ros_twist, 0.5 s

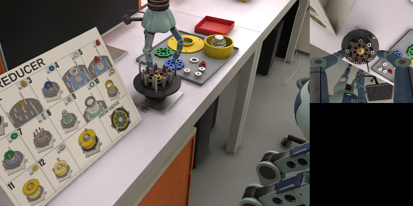R 455 172 159, 0 -1 -100, 5 -100 1, 85, tips 0 -51 146, 44 25 146, -44 25 147. Base. Camera -3 918 657, 42 -67 -61, -85 -53 0

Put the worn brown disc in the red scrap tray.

twist: {linear: {x: 0.002, y: 0.009, z: -0.114}, angular: {x: 0.00, y: 0.00, z: -0.07}}
gripper: {position: 0.086}
thumb: {thumb_x: 0.000, thumb_y: 0.000, thumb_z: 0.000}
index: {index_x: 0.000, index_y: 0.000, index_z: 0.000}
middle: {middle_x: 0.000, middle_y: 0.000, middle_z: 0.000}
cmd_vel: {linear: {x: 0.000, y: 0.000}, angular: {z: 0.000}}
